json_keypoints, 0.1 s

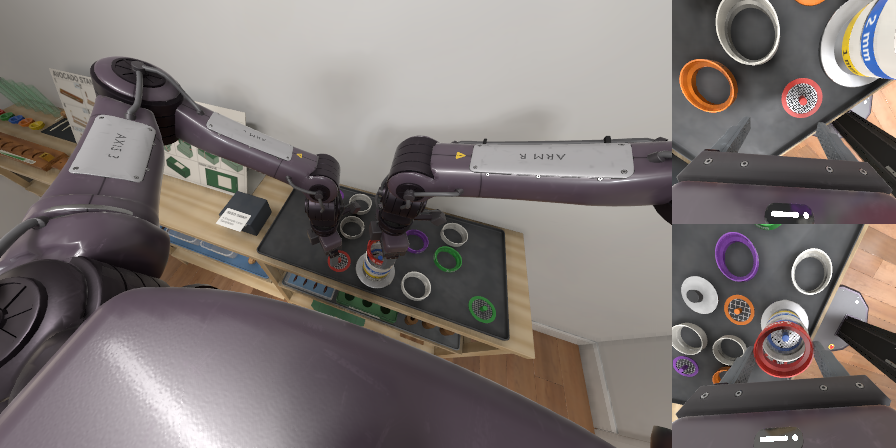R 402 1 152, 0 0 -100, -91 -42 0, 80. L 390 154 70, 0 0 -100, -71 -71 0, 95. Base. Camera 122 25 672, 50 19 -84, 35 -94 0
{"right": {"points": [402.0, 0.5, 272.0, 447.3, 21.7, 152.0, 356.6, -20.4, 151.9]}, "left": {"points": [390.8, 154.2, 189.5, 349.7, 113.5, 69.7, 430.9, 194.8, 69.3]}, "base": [0.0, 0.0, 0.000]}

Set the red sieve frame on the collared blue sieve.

{"right": {"points": [401.6, 0.1, 269.2, 443.2, 19.6, 149.3, 360.1, -18.9, 149.1]}, "left": {"points": [390.6, 154.4, 189.5, 349.6, 113.7, 69.6, 430.8, 195.1, 69.3]}}
